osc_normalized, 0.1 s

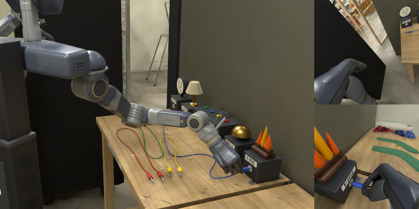R 323 -694 43, 41 -35 -84, -64 -77 0, 0, tips 14 37 125, 16 53 126, 7 43 68, -10 40 60, -21 39 54. L 388 338 344, 0 0 -100, -100 0 0, 96, tips 15 12 123, 21 -106 124, 4 -106 125, -13 -107 122, -28 -104 102. Base. Camera -778 -977 676, 82 47 -33, 51 -86 2

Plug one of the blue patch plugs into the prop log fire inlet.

[0.019, -0.013, 0.001, 0.000, 0.000, 0.000, 1.00, -0.001, 0.007, -0.006, 0.000, 0.000, 0.000, 0.000, 0.000, -0.011, 0.001, 0.006, -0.009, 0.000, 0.000, -0.006, 0.000, 0.000, 0.000, 0.000, 0.000, 0.000, -1.00, 0.000, 0.000, 0.000, 0.000, 0.000, 0.000, 0.000, 0.000, 0.000, 0.000, 0.000, 0.000, 0.000, 0.000, 0.000, 0.000, 0.000, 0.000]
